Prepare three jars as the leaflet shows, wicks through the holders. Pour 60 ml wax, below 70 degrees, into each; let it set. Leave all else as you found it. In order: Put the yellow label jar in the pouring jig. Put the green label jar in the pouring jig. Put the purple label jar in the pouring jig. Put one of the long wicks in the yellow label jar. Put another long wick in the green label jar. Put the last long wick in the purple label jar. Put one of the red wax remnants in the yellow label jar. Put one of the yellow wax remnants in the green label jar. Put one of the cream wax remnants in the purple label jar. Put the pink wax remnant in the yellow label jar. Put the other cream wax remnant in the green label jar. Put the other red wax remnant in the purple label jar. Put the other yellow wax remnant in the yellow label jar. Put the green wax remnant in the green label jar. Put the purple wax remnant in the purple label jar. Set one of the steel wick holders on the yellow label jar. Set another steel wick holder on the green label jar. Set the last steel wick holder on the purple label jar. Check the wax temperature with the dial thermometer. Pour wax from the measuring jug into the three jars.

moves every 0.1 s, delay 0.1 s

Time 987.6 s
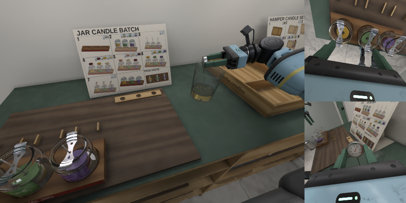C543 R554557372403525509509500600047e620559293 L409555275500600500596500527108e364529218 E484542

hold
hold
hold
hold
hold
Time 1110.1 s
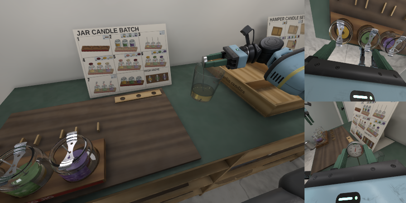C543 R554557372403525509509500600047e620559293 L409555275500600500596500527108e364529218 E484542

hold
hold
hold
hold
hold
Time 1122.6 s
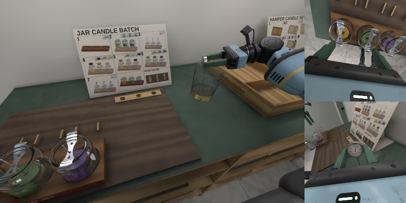C543 R554557372403525509509500600047e620559293 L409555275500600500596500527108e364529218 E484542

hold
hold
hold
hold
hold
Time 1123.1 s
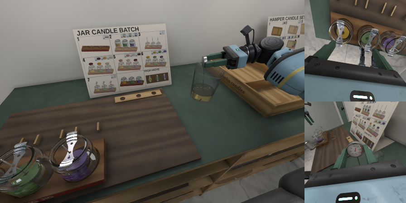C543 R554557372403525509509500600047e620559293 L409555275500600500596500527108e364529218 E484542

hold
hold
hold
hold
hold
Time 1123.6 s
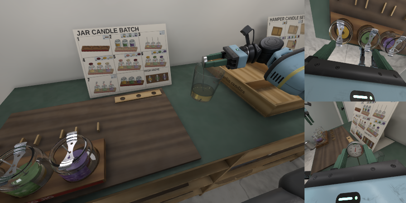C543 R554557372403525509509500600047e620559293 L409555275500600500596500527108e364529218 E484542

hold
hold
hold
hold
hold
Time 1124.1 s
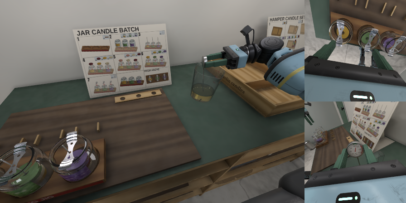C543 R554557372403525509509500600047e620559293 L409555275500600500596500527108e364529218 E484542

hold
hold
hold
hold
hold
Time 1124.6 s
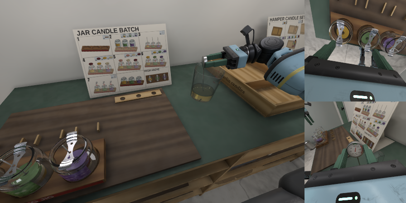C543 R554557372403525509509500600047e620559293 L409555275500600500596500527108e364529218 E484542

hold
hold
hold
hold
hold
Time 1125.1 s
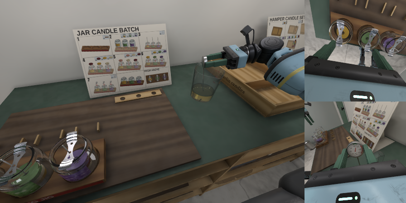C543 R554557372403525509509500600047e620559293 L409555275500600500596500527108e364529218 E484542

hold
hold
hold
hold
hold
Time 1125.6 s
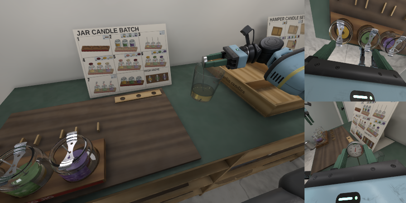C543 R554557372403525509509500600047e620559293 L409555275500600500596500527108e364529218 E484542

hold
hold
hold
hold
hold
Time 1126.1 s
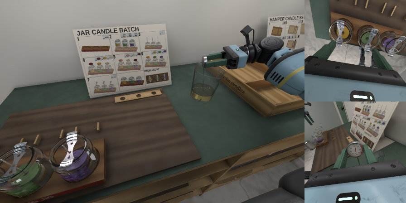C543 R554557372403525509509500600047e620559293 L409555275500600500596500527108e364529218 E484542

hold
hold
hold
hold
hold
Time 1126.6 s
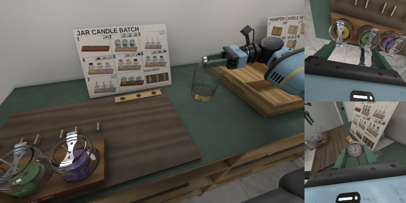C543 R554557372403525509509500600047e620559293 L409555275500600500596500527108e364529218 E484542

hold
hold
hold
hold
hold
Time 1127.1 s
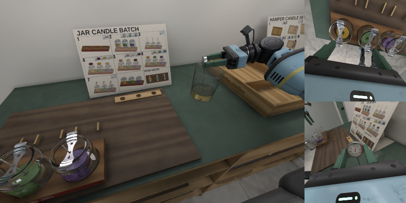C543 R554557372403525509509500600047e620559293 L409555275500600500596500527108e364529218 E484542

hold
hold
hold
hold
hold
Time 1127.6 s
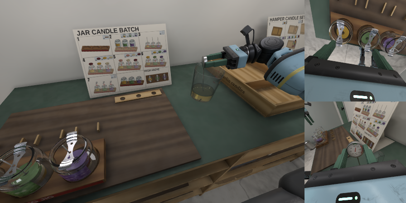C543 R554557372403525509509500600047e620559293 L409555275500600500596500527108e364529218 E484542

hold
hold
hold
hold
hold
